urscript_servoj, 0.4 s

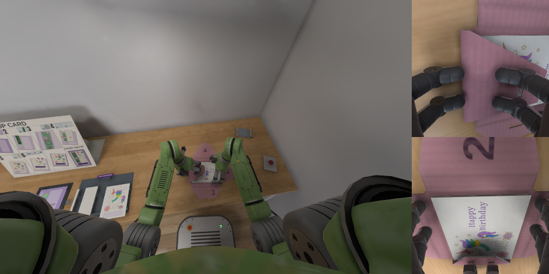R joints -13 -41 71 72 153 121 -26, 383 -65 19, 0 25 -97, -100 1 0, 126, tips 19 -72 147, 18 72 147, -18 72 146, -18 -72 146. L joints -12 -35 59 79 153 124 -118, 385 61 11, 0 -28 -96, -1 -96 28, 31, tips 18 22 130, 18 -25 131, -18 -25 132, -18 22 130. Torso joints 756. Base. Head -2 55. Camera 103 -2 742, 57 -3 -82, -4 -100 0
servoj([-0.2216, -0.7234, 1.2397, 1.2530, 2.6737, 2.1057, -0.4504]) # right
rq_move(0) # right
set_thumb([0.019, -0.072, 0.147]) # right
set_index([0.018, 0.072, 0.147]) # right
set_middle([-0.018, 0.072, 0.146]) # right
set_ring([-0.018, -0.072, 0.146]) # right
servoj([-0.2138, -0.6035, 1.0304, 1.3812, 2.6713, 2.1625, -2.0587]) # left
rq_move(192) # left
set_thumb([0.018, 0.022, 0.130]) # left
set_index([0.018, -0.025, 0.131]) # left
set_middle([-0.018, -0.025, 0.132]) # left
set_ring([-0.018, 0.022, 0.130]) # left
set_torso([0.756])
set_base([0.000, 0.000, 0.0000])
set_head([-0.0433, 0.9591])

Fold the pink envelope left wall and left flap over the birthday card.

servoj([-0.2202, -0.7209, 1.2301, 1.2520, 2.6848, 2.0947, -0.4471]) # right
rq_move(27) # right
set_thumb([0.018, -0.071, 0.147]) # right
set_index([0.018, 0.067, 0.149]) # right
servoj([-0.2901, -0.5916, 1.0487, 1.3703, 2.5954, 2.1858, -2.0067]) # left
rq_move(201) # left
set_index([0.018, -0.021, 0.130]) # left
set_middle([-0.018, -0.020, 0.130]) # left
set_ring([-0.018, 0.021, 0.130]) # left
set_base([0.000, 0.000, -0.0001])
set_head([-0.0433, 0.9568])
